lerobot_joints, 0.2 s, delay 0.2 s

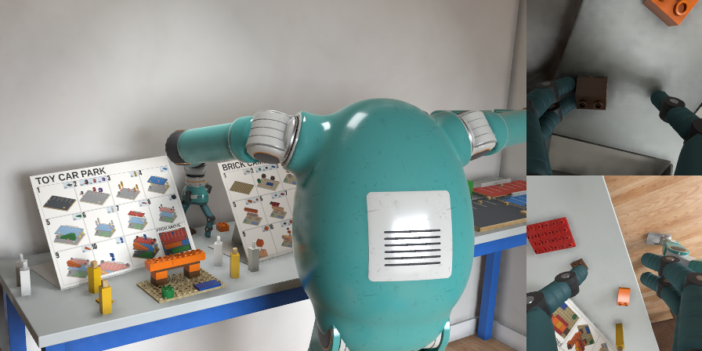R joints 72 78 -58 124 87 -86 -123, 394 -259 155, 0 0 -100, -100 -9 0, 57, tips 0 -38 146, 12 37 147, -12 37 146. L joints 75 55 -69 56 -94 73 -115, 587 369 19, 0 0 -100, -67 -74 0, 81, tips 0 49 145, 12 -49 146, -12 -49 146. Torso joints 454. Base. Camera -1424 527 714, 95 -18 -25, -17 -98 3
{"right_j1.pos": 72.1, "right_j2.pos": 78.2, "right_j3.pos": -58.0, "right_j4.pos": 123.6, "right_j5.pos": 86.8, "right_j6.pos": -85.9, "right_j7.pos": -123.1, "right_grip.pos": 46, "right_thumb_x.pos": 0.0, "right_thumb_y.pos": -38.0, "right_thumb_z.pos": 145.8, "right_index_x.pos": 11.5, "right_index_y.pos": 36.6, "right_index_z.pos": 146.8, "right_middle_x.pos": -11.5, "right_middle_y.pos": 36.5, "right_middle_z.pos": 146.2, "left_j1.pos": 75.0, "left_j2.pos": 54.5, "left_j3.pos": -69.5, "left_j4.pos": 55.9, "left_j5.pos": -94.2, "left_j6.pos": 73.0, "left_j7.pos": -115.1, "left_grip.pos": 64, "left_thumb_x.pos": 0.0, "left_thumb_y.pos": 48.8, "left_thumb_z.pos": 145.2, "left_index_x.pos": 11.5, "left_index_y.pos": -49.3, "left_index_z.pos": 146.4, "left_middle_x.pos": -11.5, "left_middle_y.pos": -49.2, "left_middle_z.pos": 146.4, "t1.pos": 454.5, "forward.pos": 0.0, "left.pos": 0.0, "turn_left.pos": 0.0}

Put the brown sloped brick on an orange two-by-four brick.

{"right_j1.pos": 72.1, "right_j2.pos": 78.2, "right_j3.pos": -58.0, "right_j4.pos": 123.6, "right_j5.pos": 86.8, "right_j6.pos": -85.9, "right_j7.pos": -123.1, "right_grip.pos": 45, "right_thumb_x.pos": 0.0, "right_thumb_y.pos": -38.0, "right_thumb_z.pos": 145.8, "right_index_x.pos": 11.5, "right_index_y.pos": 36.5, "right_index_z.pos": 146.9, "right_middle_x.pos": -11.5, "right_middle_y.pos": 36.9, "right_middle_z.pos": 146.2, "left_j1.pos": 75.0, "left_j2.pos": 54.5, "left_j3.pos": -69.4, "left_j4.pos": 55.9, "left_j5.pos": -94.2, "left_j6.pos": 73.0, "left_j7.pos": -115.1, "left_grip.pos": 57, "left_thumb_x.pos": 0.0, "left_thumb_y.pos": 46.2, "left_thumb_z.pos": 145.4, "left_index_x.pos": 11.5, "left_index_y.pos": -42.0, "left_index_z.pos": 146.4, "left_middle_x.pos": -11.5, "left_middle_y.pos": -41.9, "left_middle_z.pos": 146.4, "t1.pos": 454.5, "forward.pos": 0.0, "left.pos": 0.0, "turn_left.pos": 0.0}
